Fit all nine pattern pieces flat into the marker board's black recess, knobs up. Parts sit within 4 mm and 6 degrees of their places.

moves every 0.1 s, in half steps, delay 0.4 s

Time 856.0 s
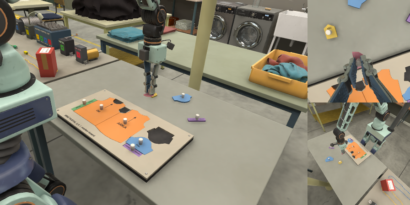C531 R502606453502600496568496427012e464469414

R470500500497538500500
R470498500497538500500
R470500500497536500500
R470500500497536500500
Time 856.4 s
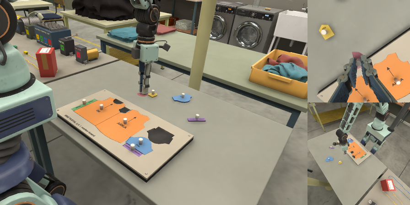C531 R495607452500600494545494411012e458467418

R469500499497538500500
R470500500499538501500
R470500500499536501500e490496502
R470500500497536503500
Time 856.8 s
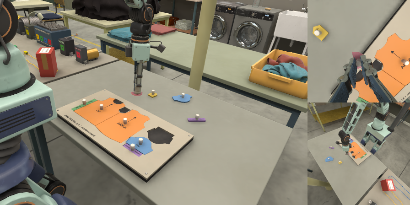C531 R489607453498600492519492402012e453467421

R470502500497538503500
R470506500499538501500
R470512500499536501500
R470516500497536503500
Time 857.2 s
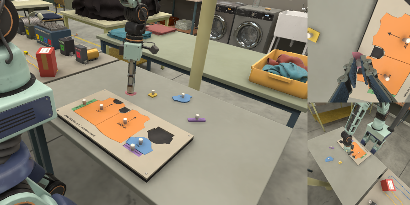C531 R482607453495600491491491401012e449466422

R473518500497536503500
R473520500499534501500
R479520500500526500500
R486516501500518500500
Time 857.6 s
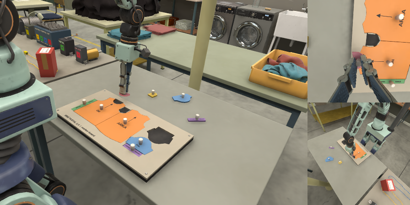C531 R476608453491599492464489407012e447466424

R492510500
R497506500
hold
hold
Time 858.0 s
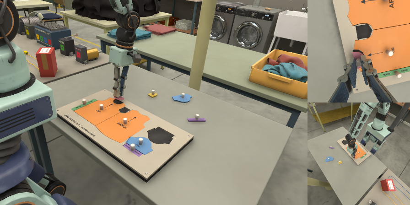C531 R471613453489599493444488418012e445468426

hold
R500508500499502501500
R500516500
R500516500
R501508499
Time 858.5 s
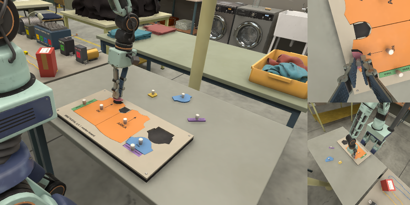C531 R470614453488599494442488419012e446468427

hold
R504502498
hold
R503500500500500497500
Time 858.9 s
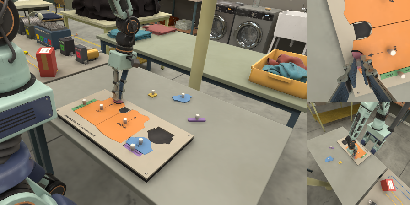C531 R470616453488599493442487420012e447470428

R500502500503500494500
R499506499507500490500
R497508497509500484500
R496506499509500484500
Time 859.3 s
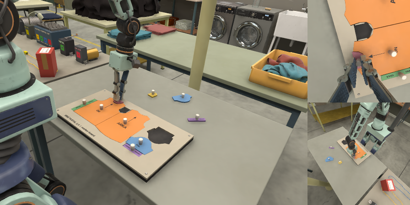C531 R471617453488599493441487420012e447471428

R496504499507500490500
hold
hold
hold
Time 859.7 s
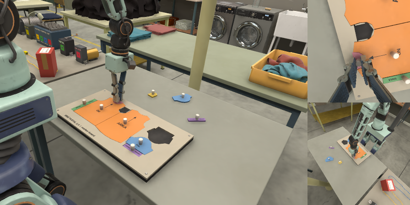C531 R470618452497600498441497419012e445469428

R500502500500500500510
hold
hold
hold
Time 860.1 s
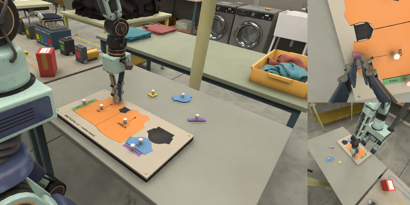C531 R470618452500600500441500420012e443468428

hold
hold
R500490500
R503476503500500500528
R515456511500504500500
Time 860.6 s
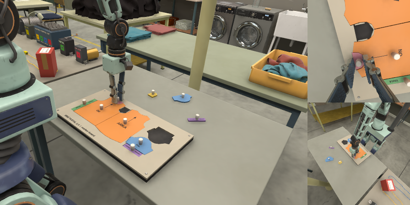C531 R470618452500600500441500420022e443468428

R529446521500512500500
R555450538500520500500
R575464551500526500500
R587484559499530501500
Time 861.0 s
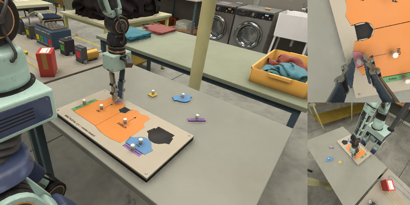C531 R470615452500600500440500420025e442466427

R590498562500532500500
R591512563501532499500
R584524559501530499500
R568538547501524499500
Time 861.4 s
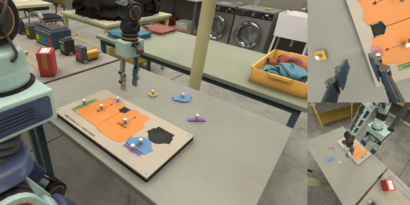C531 R483605461500600501428500430050e441465426

R547544534501518499500
R527534518
R510522507
R501510501501500499500
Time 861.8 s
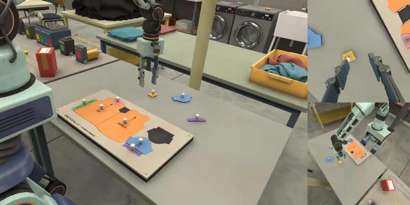C531 R502609474500600500414500449050e448478434

hold
hold
hold
R499516501501500499476
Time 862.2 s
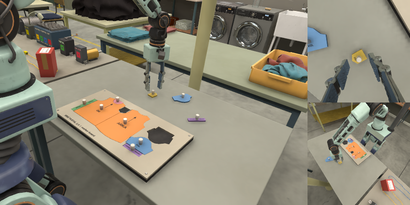C531 R507615478500600500411500454050e453488438

R499530501
R500530500
R500520500
R500510500
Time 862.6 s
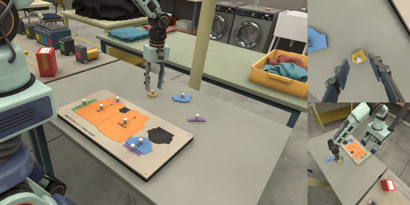C531 R507615478500600500411501454050e452488438

hold
hold
R500500500500500500474
hold
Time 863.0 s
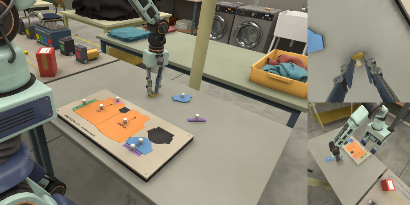C531 R507621478501600501411501454026e453492439

hold
hold
hold
hold
hold
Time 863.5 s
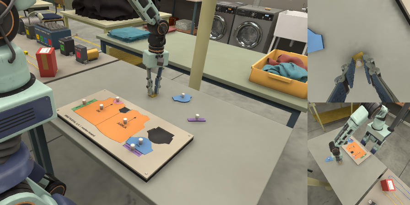C531 R507621478501600501411501454016e454492439

hold
R500488500
R500476500
R497456497500494500500
R497442495499488501500
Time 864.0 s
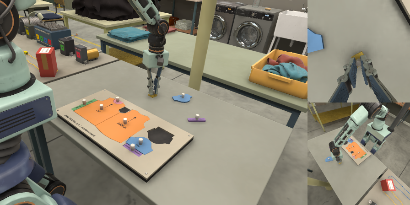C531 R507621478501600501411501454012e454492439

R494442492499478501500
R491456486497470500500
R489476482497464500500
R488492484497462500500
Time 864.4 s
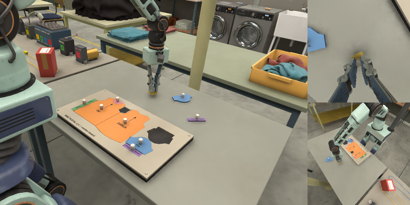C531 R506616478501600501412501452012e452488438

R489500485499462499500
R489502482499462499500
R489500482499462499500
R491500484499462499500
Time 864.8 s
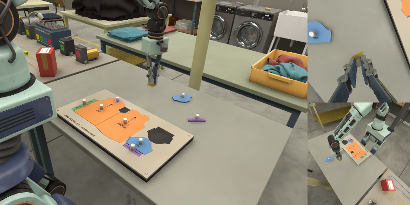C531 R505607475501600500424501435012e451480434

R488500484497462500500
R488498484497462500500
R489500482500462500500
R489500482500462500500
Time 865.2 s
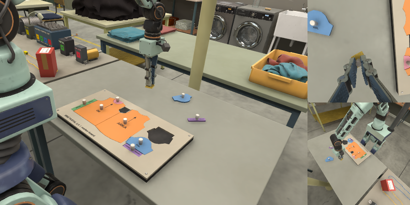C531 R502607471502600499445501416012e451477431

R491500484499462499500
R489500485499462499500
R488500484499464499500
R489500482499464499500
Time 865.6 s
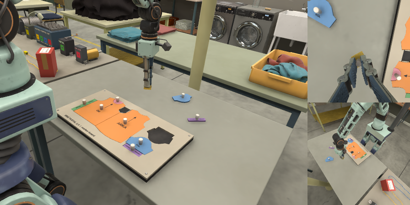C531 R500607468503600499472500404012e451473428

R489500482500462500500
R491500484500460500500
R489500482499462499500
R488500484500462497500
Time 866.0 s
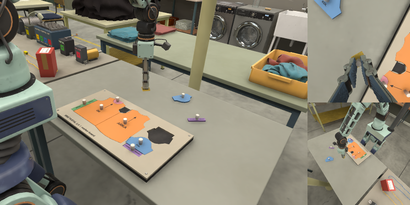C531 R497606464505600499500499400012e452470425

R488498484501462499500
R489498482500462500500
R488500484500462500500
R489500485500462497500
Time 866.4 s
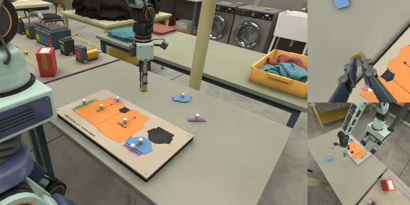C531 R495607460506600500529498404012e453468422

R489500482500462497500
R489500482500462500500
R489500485500462500500
R488500484500462500500
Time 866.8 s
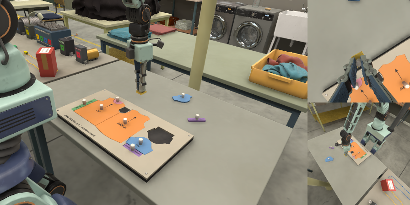C531 R493606457507600502555498417012e455465417

R488500484501462499500
R489500482501462499500
R491500484501462499500
R489500482500462500500
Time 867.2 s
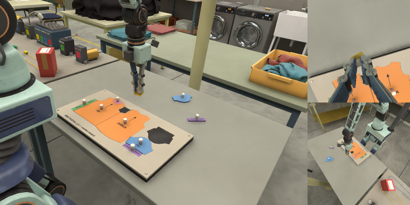C531 R490606453507600504577497436012e456462413

R488500484501462501500
R488500484503462500500
R489500482501462499500
R489500485501462499500
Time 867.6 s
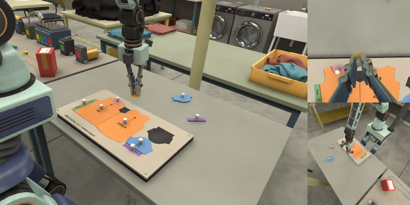C531 R488606449507599507592496460012e458461409

R488500484500462500500
R489500482501462501500
R489502482501462501500
R488506484503462500500
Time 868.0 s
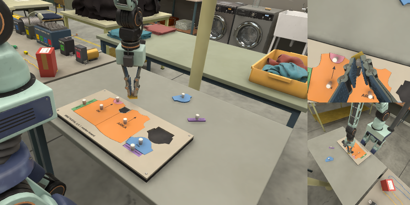C531 R485607446505599510599496488012e461459403

R488510484503462500500
R488514484501462501500
R489520482500462500500
R489522485500466500500
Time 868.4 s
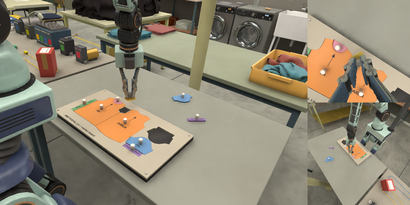C531 R483607442502599512598496517012e465459398

R491520489501474501500
R494516492501480501500
R497512495
R500506497501496499500
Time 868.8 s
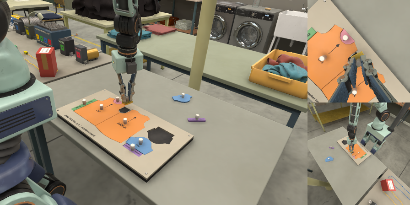C531 R480610438499599513589495544012e470461394

R500504500
hold
hold
hold
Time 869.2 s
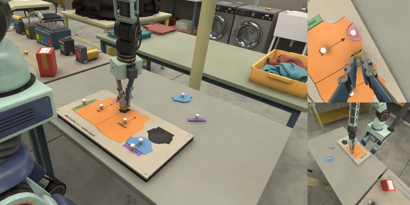C531 R479613437496599514582495557012e473464393

R499506499
R499514499497500500500
R499514499
R500508500
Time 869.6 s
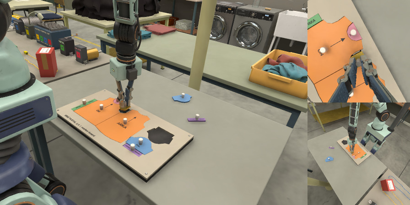C531 R479614437497599514581495558012e473464394

R501504499
R501502496
hold
hold
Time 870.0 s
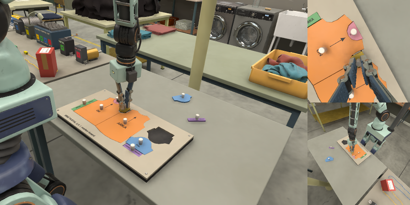C531 R479616436496599513581496558012e473465396

R500502500496500499500
R500506503489500498500
R500506503483500495500
R499506504481500494500
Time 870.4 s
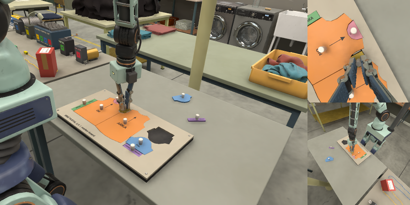C531 R479617436496599513581495558012e474465396

R500504503
R500504503497502500500
R500502500
R500500500500500500500
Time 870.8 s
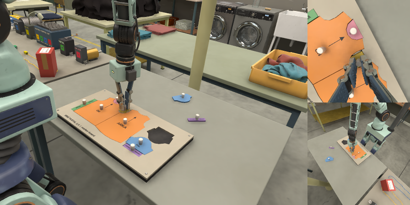C531 R478618437499600503581499558012e471466402

hold
hold
R500500500500500500510
hold
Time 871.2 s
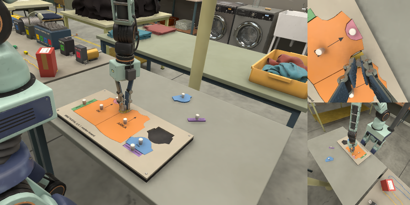C531 R479618437500600500582500558012e469467406

hold
hold
hold
hold
R500492500
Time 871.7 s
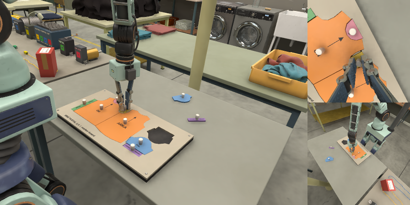C531 R479618437500600500582500558020e469467406

R501480501500500500528
R510462507500502500500
R525450514500506500500
R548448527500510500500
R566460540500514500500
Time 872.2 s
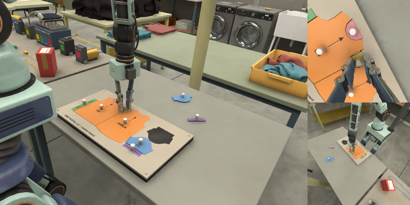C531 R479617437500600500582500558022e469466405

R581478551500516500500
R587494553500518500500
R591500554500520500500e540546512
R589500553501518499500e538550515
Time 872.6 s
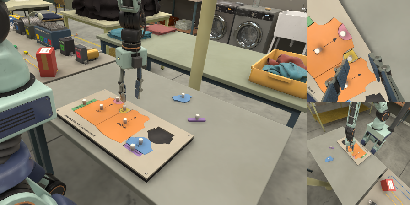C531 R486607441500600500585500553050e468462399

R591500554501518499500
R591500554501520499500
R592502553501520499500
R589506553500518497500
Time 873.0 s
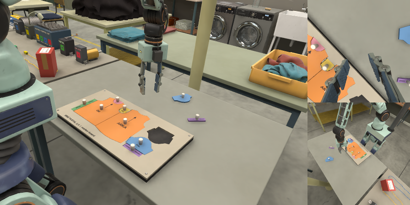C531 R505605453499600500591501541050e475469400

R588516552500518497500
R581526551503518497500
R563536538503514497500
R542540525501508496500
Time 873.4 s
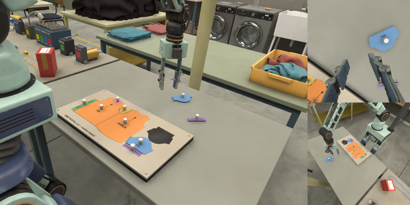C531 R524605464499600500596501528050e483482405

R522532514
R509518505
R501506501501500499500
R500502500
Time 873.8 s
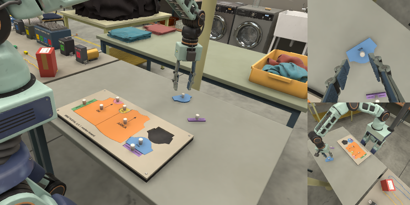C531 R539611473499600500599501517050e487501413

hold
hold
R500516500500500500476
R499532499
